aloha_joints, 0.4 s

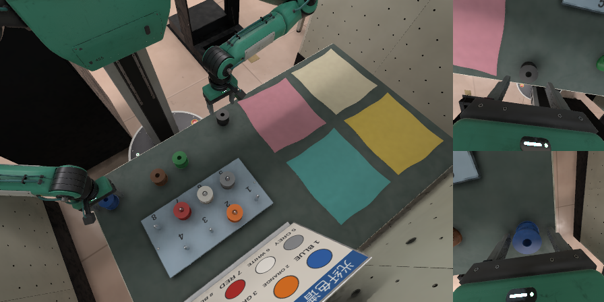R joints 18 62 -57 124 47 -78 57, 355 -304 823, 1 0 -100, 0 -100 0, 79. L joints 36 54 -76 140 46 -92 81, 296 201 898, 1 0 -100, 0 -100 0, 78. Torso joints 745. Base. Camera 739 -59 1610, -36 22 -91, 56 83 -2
[0.627, 0.949, -1.335, 2.446, 0.803, -1.612, 1.418, 0.71, 0.308, 1.090, -0.988, 2.171, 0.814, -1.366, 0.989, 0.72, 0.745, 0.000, 0.000, 0.000]

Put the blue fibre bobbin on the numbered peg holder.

[0.627, 0.949, -1.334, 2.445, 0.804, -1.612, 1.417, 0.71, 0.311, 1.087, -0.987, 2.172, 0.814, -1.371, 0.991, 0.72, 0.744, 0.000, 0.000, 0.000]
